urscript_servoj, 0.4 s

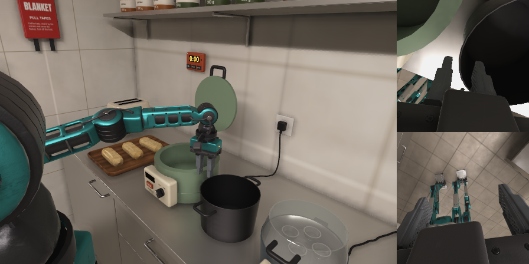R joints 142 28 -126 68 -47 101 -150, 483 -226 374, 0 0 -100, 0 -100 0, 94. L joints 106 34 -118 27 -67 93 -127, 590 447 179, 0 0 -100, 89 -46 0, 29. Torso joints 232. Camera 584 -315 628, -2 93 -37, 100 4 2
servoj([2.4824, 0.4920, -2.2035, 1.1941, -0.8181, 1.7703, -2.6213]) # right
rq_move(0) # right
servoj([1.8498, 0.5948, -2.0652, 0.4767, -1.1670, 1.6252, -2.2182]) # left
rq_move(176) # left
set_torso([0.232])

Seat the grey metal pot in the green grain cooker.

servoj([2.4814, 0.4911, -2.2033, 1.1927, -0.8179, 1.7706, -2.6216]) # right
servoj([1.8131, 0.6171, -2.0601, 0.5187, -1.1709, 1.5728, -2.1998]) # left
